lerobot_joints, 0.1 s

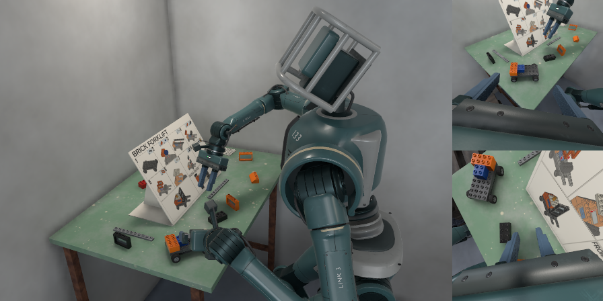R joints 86 54 -100 112 -94 52 -7, 459 -148 105, 20 40 -89, 90 -44 0, 34. L joints -22 34 24 142 -98 71 -48, 336 206 172, 51 -70 -49, -85 -48 -20, 110. Torso joints 317. Base. Camera 40 964 802, 26 -87 -43, -96 -28 -3
{"right_j1.pos": 85.8, "right_j2.pos": 54.4, "right_j3.pos": -100.1, "right_j4.pos": 111.6, "right_j5.pos": -94.4, "right_j6.pos": 51.9, "right_j7.pos": -7.0, "right_grip.pos": 31, "left_j1.pos": -22.2, "left_j2.pos": 33.7, "left_j3.pos": 23.9, "left_j4.pos": 141.6, "left_j5.pos": -98.2, "left_j6.pos": 71.0, "left_j7.pos": -47.7, "left_grip.pos": 100, "t1.pos": 317.1, "forward.pos": 0.0, "left.pos": 0.0, "turn_left.pos": 0.0}

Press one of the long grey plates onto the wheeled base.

{"right_j1.pos": 84.4, "right_j2.pos": 61.0, "right_j3.pos": -98.8, "right_j4.pos": 108.1, "right_j5.pos": -85.8, "right_j6.pos": 53.8, "right_j7.pos": -26.5, "right_grip.pos": 31, "left_j1.pos": -22.2, "left_j2.pos": 33.7, "left_j3.pos": 23.9, "left_j4.pos": 141.6, "left_j5.pos": -98.3, "left_j6.pos": 71.0, "left_j7.pos": -47.7, "left_grip.pos": 100, "t1.pos": 317.1, "forward.pos": 0.1, "left.pos": -0.2, "turn_left.pos": 0.0}
